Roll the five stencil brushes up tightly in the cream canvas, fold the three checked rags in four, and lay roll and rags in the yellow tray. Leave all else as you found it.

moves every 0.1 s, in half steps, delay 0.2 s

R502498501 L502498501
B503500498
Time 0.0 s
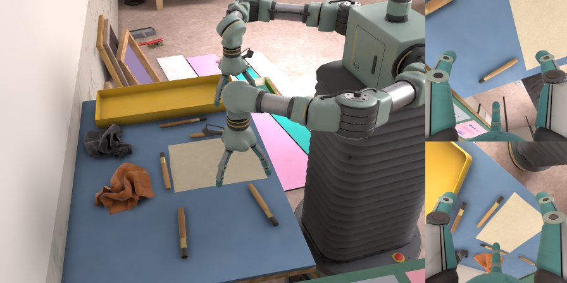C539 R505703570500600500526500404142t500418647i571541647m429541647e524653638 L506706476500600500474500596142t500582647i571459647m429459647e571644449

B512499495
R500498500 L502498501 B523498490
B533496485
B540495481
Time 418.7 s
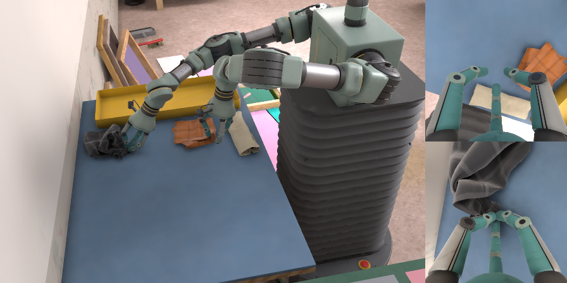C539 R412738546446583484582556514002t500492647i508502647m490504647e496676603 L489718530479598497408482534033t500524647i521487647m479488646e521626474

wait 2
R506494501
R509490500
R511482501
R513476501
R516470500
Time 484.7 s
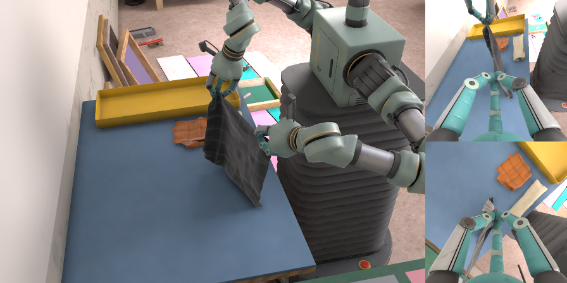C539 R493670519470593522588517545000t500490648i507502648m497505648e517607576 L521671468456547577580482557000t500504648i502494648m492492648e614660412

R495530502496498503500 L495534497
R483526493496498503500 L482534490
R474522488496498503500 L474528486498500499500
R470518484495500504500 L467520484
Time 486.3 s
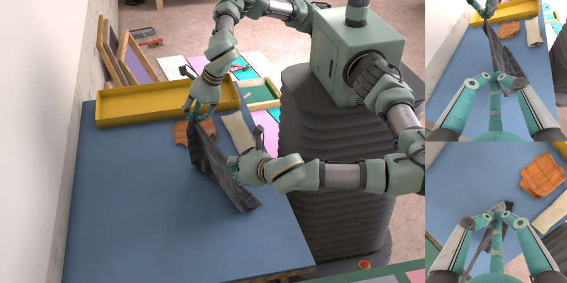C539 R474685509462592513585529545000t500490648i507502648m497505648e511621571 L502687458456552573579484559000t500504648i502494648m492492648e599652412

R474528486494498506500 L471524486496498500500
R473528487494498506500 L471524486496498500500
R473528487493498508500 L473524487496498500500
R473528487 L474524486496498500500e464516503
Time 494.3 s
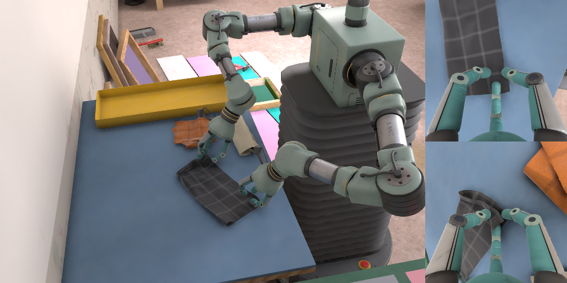C539 R479735525446580475565559548024t500480647i517510647m483510646e494653599 L514735478458585532558499581024t500520647i517490647m483490647e590668413

R517492523 L526492514
R516488525 L526488514
R515480522 L525482513
R511474517 L519476511
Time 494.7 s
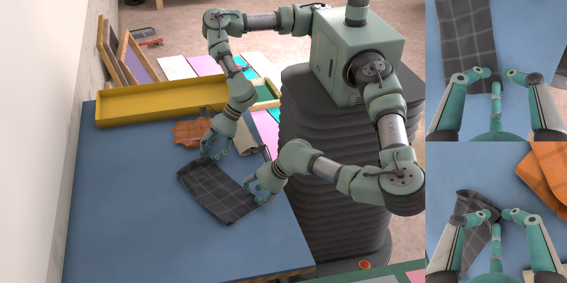C539 R481734528446580475565559548024t500480647i517510647m483510646e494652601 L518734480458585532558499581024t500520647i517490647m483490647e591668413

R508468514e501472510 L517472507
R509468512e501472510 L515470506
R508470511e502476508 L513472505
R507474508e501482510 L511476506
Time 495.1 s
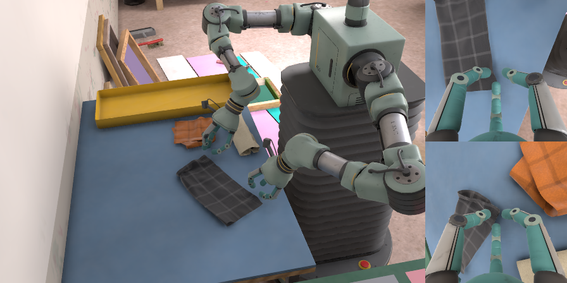C539 R483730531446580475565559548024t500480647i517510647m483510646e494649603 L521730481458585532558499581024t500520647i517490647m483490647e593667413

R505480507e502486505 L509480505
R503484506 L507484504
hold
hold
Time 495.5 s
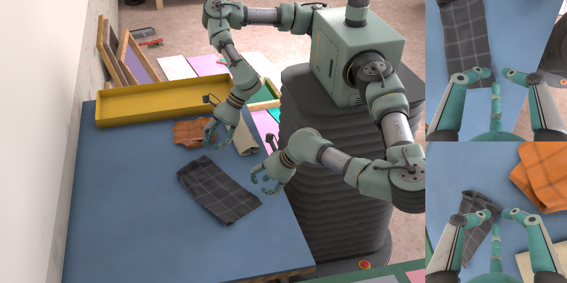C539 R484726532446580475565559548024t500480647i517510647m483510646e494645605 L523726482458585531558499581024t500520647i517490647m483490647e595666412

hold
R504496497497504496500t500495500i504502500m496502500 L492496502499496497500t500504500i504498500m497498500
R507496492498508492500t500487500i511506500m489506500 L478496502499492493500t500512500i511494500m489494500
R511496483496514486500t500483500i515508500m485509500 L462494502498488487500t500517500i515491500m485491500e439498507
R513496477494518481500 L451492503498482483500e423498512
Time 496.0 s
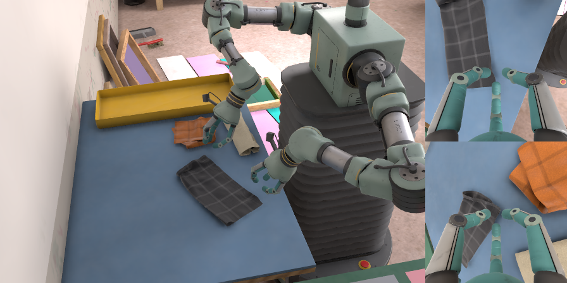C539 R484725532446581475566559548026t500479647i518511646m482510646e495644605 L523726482458585531558498582026t500521647i518490647m482490647e595665412

R515496472494524478500m493504500 L439488503498478478500
R517496468493526476500 L435488503497474476500
R519496465494528474500 L430488503496474475500
R519494465494530474500 L430488503495472477500
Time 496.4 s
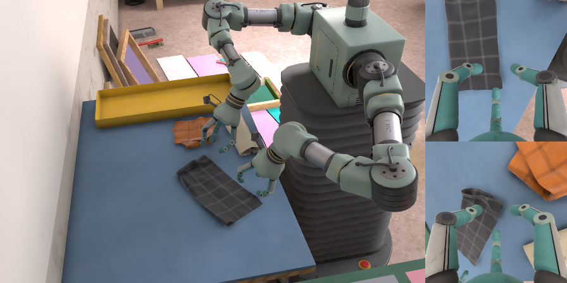C539 R486725528453585478576552538058t500463647i532518647m468519646e495646603 L515725481464589527549494587058t500538647i532482647m468482647e583665414

R519494465496530475500 L430488503495472477500
R519496465497530476500 L430490503494472478500
R519498465497530476500 L433494502494474478500
R518500467499532477500 L437498502493474480500
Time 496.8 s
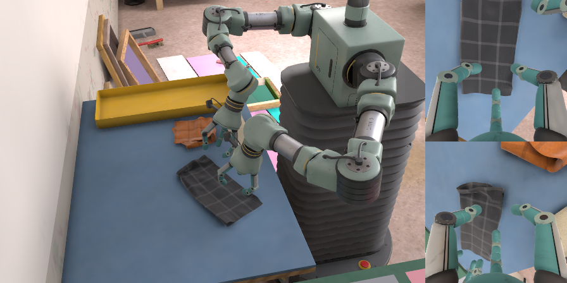C539 R490725522463591482589540521060t500462647i533519647m467519646e495649597 L502724481474595519532490594060t500538647i533481647m467481647e566664419

R518504467499532477500 L444502501494476483500
R518508467501532478500 L449506502492478486500
R519510465501532478500 L452510501492480486500
R519510465503532479500 L453512502493480487500
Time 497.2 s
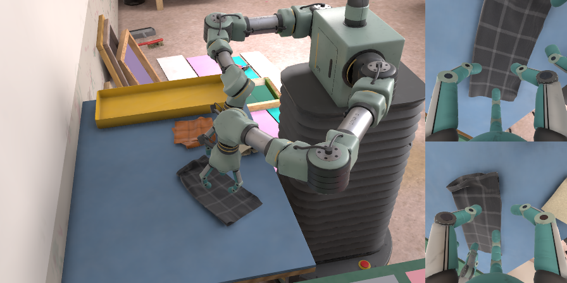C539 R493725515474596488596526503060t500462647i533519647m467519646e496652590 L491724481485598512515490598060t500538647i533481647m467481647e552663427

R518510467504532480500 L453512502493480487500
R517510466504532480500 L453512502492480489500
R519512465504532480500 L452516504491480488500
R518516467506532481500 L457520504491482488500
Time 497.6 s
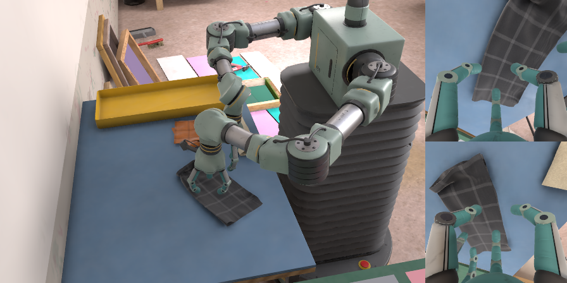C539 R496728509486599494598513484060t500462647i533519647m467519646e498657582 L482726481492599507502493600060t500538647i533481647m467481647e542662434

R513526475506526485500 L466528504493486492500
R509532484503518490500 L477536501496490495500
R507532492 L488536500496494498500
R505524498501504498500 L496528503
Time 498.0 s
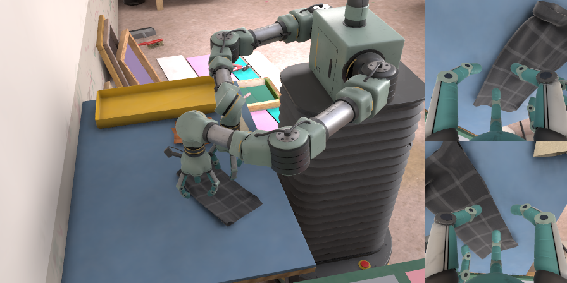C539 R499731503496600498594503467060t500462647i533519647m467519646e501661573 L475730481499600502492498600060t500538647i533481647m467481647e534663443

R504512502 L501514503
hold
hold
R502498501
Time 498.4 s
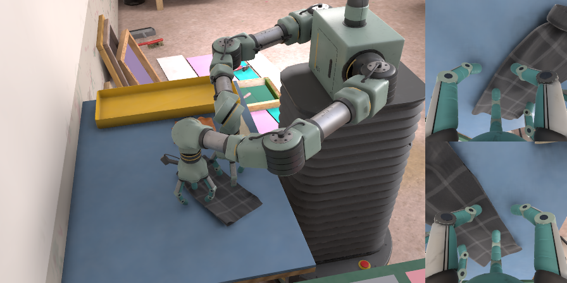C539 R500736502500600500592500461060t500462647i533519647m467519646e502665571 L472736481501600500488500599060t500538647i533481647m467481647e532666445

hold
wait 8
R501500503 L501502503
R503506504 L501508503
R503510504 L501514503
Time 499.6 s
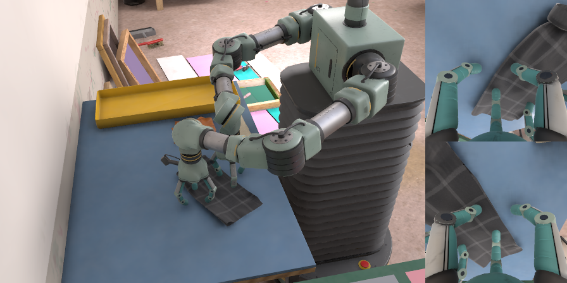C539 R500737502500600500592500461060t500462647i533519647m467519646e502665571 L472736481500600500488500599060t500538647i533481647m467481647e532666445

R501508503 L502512501
R501504503 L504508502
R501504503
Rm500500501
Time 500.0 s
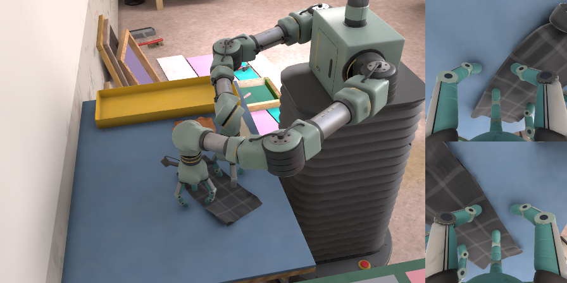C539 R500738502499600500592500461060t500462647i533519647m467519646e502666571 L472738481500600500488500599060t500538647i533481647m467481646e532667446

L502506501
hold
Lm500501501
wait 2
L502504501m499501501
hold
Rm499500501
hold
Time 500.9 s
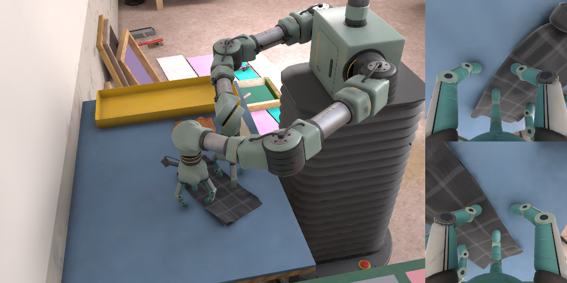C539 R500738502499600499592500461060t500462647i533519646m468519646e502666571 L472738481501600500488500599060t500538647i533481647m467481646e532667446

Lm499501500
hold
R501504503t500508500i493496500m507496500 L504504502t500491500i493504500m507505500
R499504502501500498500t500512500i490494500m510494500 L505504503t500488500i490506500m510506500
Rt500512500i490494500m510494500 L505506503t500488500i490506500m510506500
R500504500t500504499i496498499m504497499 L505506503t500496499i496503499m504502499
Rt500510496i488494495m512493495 Lt500490497i489507496m511506496
R502504501t500516494i482490492m519490492 L504506500t500485494i483510492m518510492
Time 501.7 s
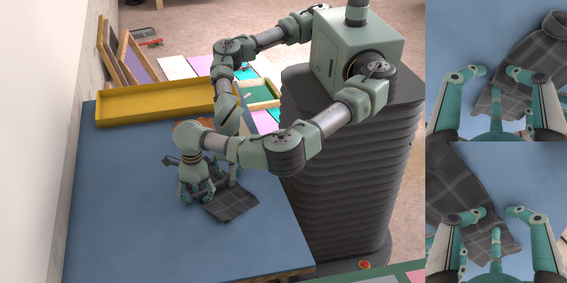C539 R499738501499600499592500461039t500472647i524513646m476514647e502666571 L473738482500600500488500599040t500528647i523486647m475486646e532667445

R502504501t500516494i483490492m517490492 L504504500t500485495i483510492m517510493
R500502500t500510497i489494495m511494495 L506502501t500489496i488506494m512507495
R500500500t500504500i497498500m504498500 L507498504t500495499i495503499m505502499
R500500500t500500502i501501502m500501502 L507500504t500500502i500499502m500499502
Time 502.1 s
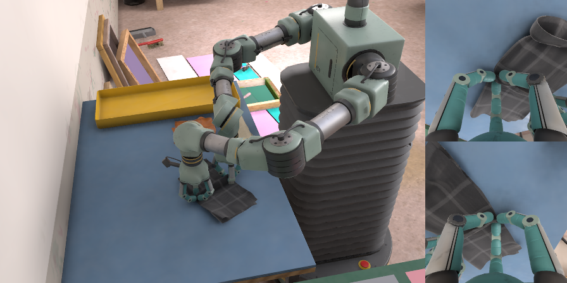C539 R499739501500600500592500461006t500487641i508504640m491504640e503667571 L473739481500600500488500599006t500514641i508496640m491495640e532668445

Rt500498503i502502503m498502503 L504502505t500502503i502498503m498498503
R500504500t500497503i503502503m497502503 L503504504t500503503i503498503m497498503
Ri503502503m496502503 L504506502m496498503
Rt500496503i503502502 L504506502t500504503i503498502
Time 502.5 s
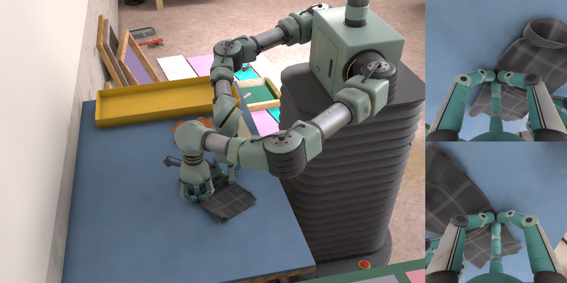C539 R499739501500600500592500461007t500488643i510505642m490506642e503667570 L473739482500600500488500599006t500512642i509495642m490494642e532668445

Rm497502502 Lm496498503
Rt500495503i502502501m496502502 Lt500505503i503498502
R501506503 Lm496498503
Ri502501502
Ri501501501m498502502 Lt500504502i502499501m497498502
R499504502t500500501i495497498m503498499 L504506502t500499500i496503498m502502499
Rt500506498i489493494m510494495 L505506503t500493498i489506494m509505495
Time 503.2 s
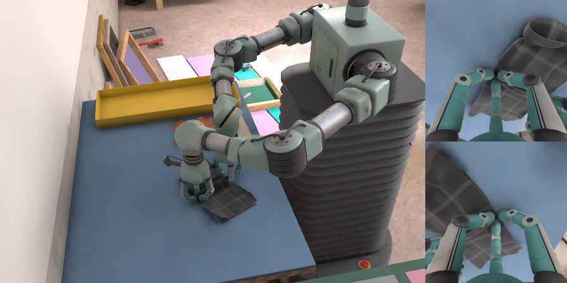C539 R499739501500600500592500461011t500488643i513507645m488507644e503667570 L473739482500600500488500599009t500512644i511493644m490494644e532668445

R497504501t500510495i484491490m515492491 Lt500490496i485509491m513508492
R500502500t500509496m514492492 L507504504t500491496i487508492m512507493
R501502498 Li487508492
R501502498i488494493 L507504504m511508493
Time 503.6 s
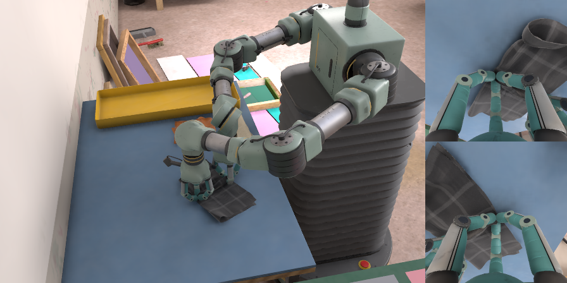C539 R498739501500600500592500461002t500491642i508504642m491505643e503667570 L474739482500600500488500599003t500509643i508495643m493495642e532668445

Lt500491496
Rt500508496 Li487508491
hold
Li486509491m511509493
hold
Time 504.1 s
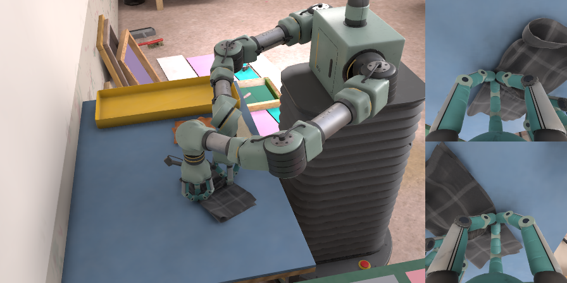C539 R498739500500600500592500461001t500492643i507503642m490504643e503667569 L474739482500600500488500599002t500509643i508495644m494494643e532668445

hold
Lm511509492
R501502503
hold
L505504503
hold
Ri488494492
hold
L504502502
R502496501 L504496502
R502488501 L504488502
R502474501m515492491 L502476501t500490495
R501462503t500508496 L502462501
R501450503i488495493 L504450502
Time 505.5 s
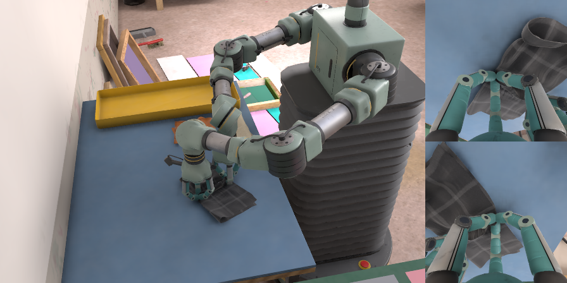C539 R498738500500600500592500461001t500492643i506502642m490504643e503666569 L474738482500600500488500599001t500509643i507495643m495494643e533667445

R501446503 L504444502500498500500
R499444502500498500500m516493491 L501442503m511509492
R498444504 L499442502
R496444503500498500500 L499444502500498500500
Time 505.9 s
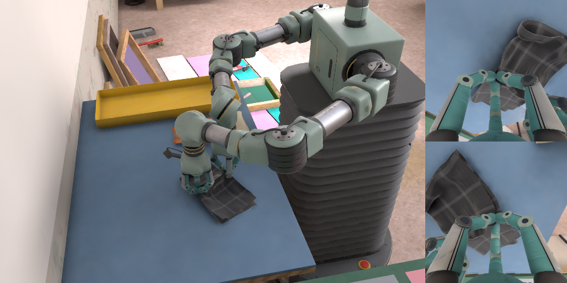C539 R497730500500600500592500461001t500492643i506502642m490504643e503661570 L475730482500600500487500599001t500509643i507495643m495494643e533663444

R497444505500498500500t500509495 L501444503500496500500
R497444505500496500500 L501444503
R496442507500494500500 L499442502500494500500
R493444508500494500500 L496444503500494500500
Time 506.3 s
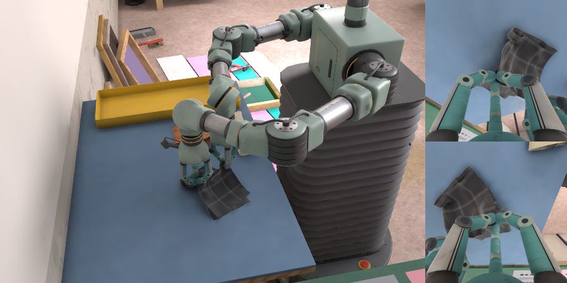C539 R497720500500600500593500463001t500492643i506502642m490504644e503655570 L474720482500600500486500599001t500509643i507495643m495494643e533657444

R488446509499492502500 L493446505500492500500
R479452514501488503500 L489452508499488502500
R472458519500484504500 L486458508498484504500
R464468524500480504500 L481468510498480504500
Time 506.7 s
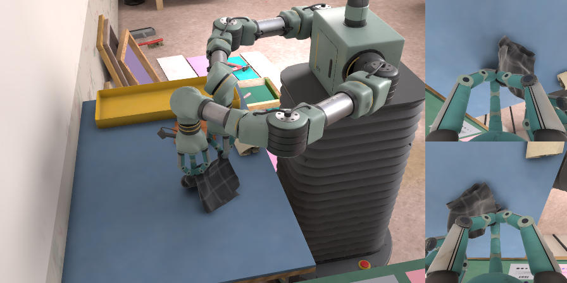C539 R495711501500600500594500467000t500492643i506502642m490504644e503648571 L473711482500600500482500598001t500509643i507495643m495494643e533651444

R461476526499478506500 L478474511499478506500
R458482527499476506500 L476480514499476506500
R456484526499476506500 L477482513501476507500
R456484526501476507500 L476484514501476507500
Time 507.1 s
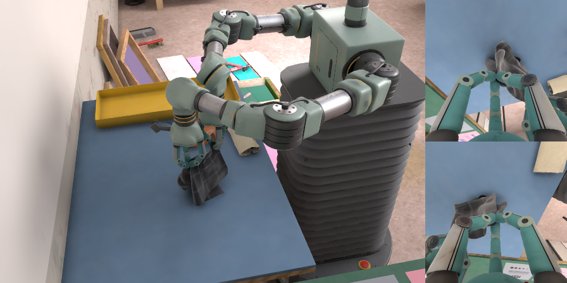C539 R488705505497600499598503479000t500492643i506502642m490504644e502643574 L469706484498600499470500595001t500509643i507495643m495494643e531648447

R455484528501476507500 L477486513501476507500
R458486527501476507500 L476486514501476507500
R457486529501476507500 L477486513501476507500
R455486528501476507500 L476486514501476507500
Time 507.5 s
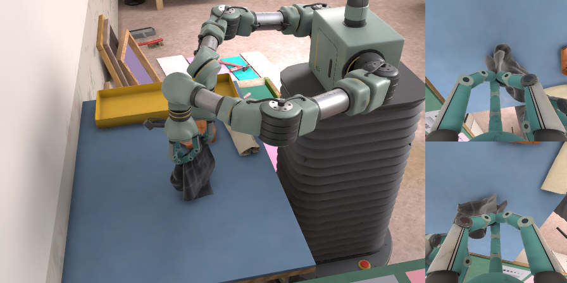C539 R479703509493600499600507494000t500492643i506502642m490504644e501640578 L464703486494600499456498590001t500509643i507495643m495494642e529647450

R455486528501476507500 L476486514501476507500
R456488526502476508500 L476488514501474507500
R456490526502474508500 L478490515501474507500
R456490526502474508500 L480492516502474508500
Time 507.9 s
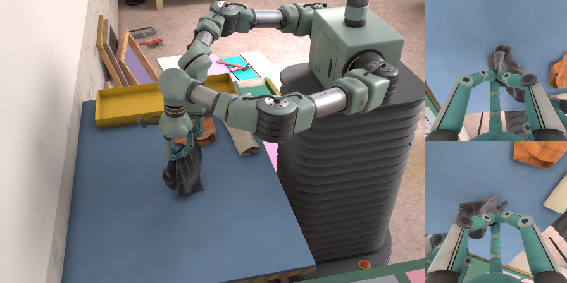C539 R471701514489599498599511509000t500492643i506502642m490504644e500639582 L459701488490599498443495582001t500509643i507495643m495494642e527647453

R457492524503474506500 L481492517502474508500
R459496525503474506500 L483494518502474508500
R460498524502474508500 L485498519502474508500
R460500524502474508500 L486500517503474506500
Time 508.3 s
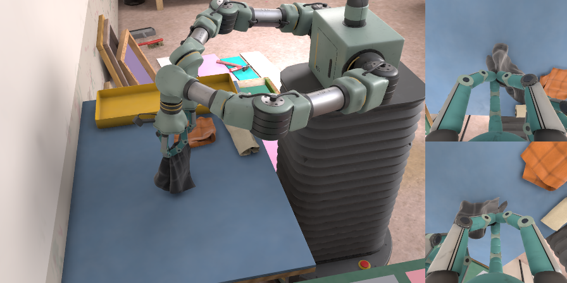C539 R464700517485599498596515523000t500492643i506502642m490504644e500638584 L456700490486599498432492573001t500509643i507495643m495494642e525647456

R459500521502474508500 L485500519503474506500
R459500521503474506500 L485500519505474507500
R461500522505474507500 L487500520504476509500
R461502522504476509500 L486500517504476509500
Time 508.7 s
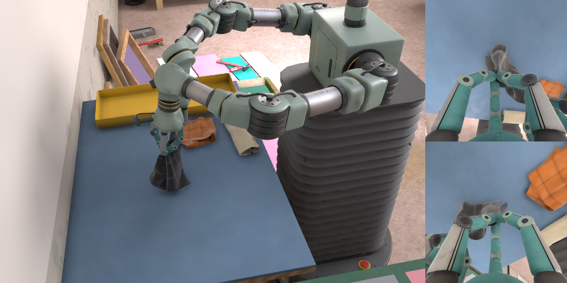C539 R455700521481598497589519541000t500492643i506502642m490504644e499638586 L452701493482598497420487559001t500509643i507495643m495494642e523649458

R462502520504476509500 L488500518504476509500e484520521
R464500519503478506500 L488500518505476507500
R470500518503480506500 L491500516503480506500
R478500515503484506500 L493498512503484504500
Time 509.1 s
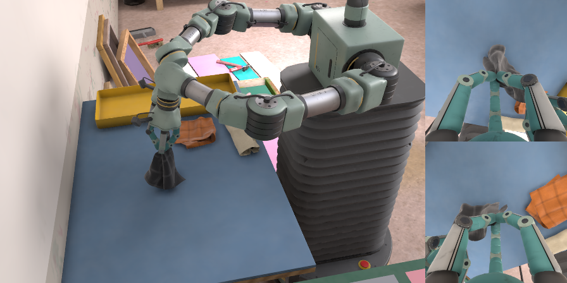C539 R447701525477597496581521555000t500492643i506502642m490504644e498639587 L449701496477597497413481545001t500509643i507495643m495494642e522651460

R484500512503488504500 L495498509503488504500
hold
hold
hold
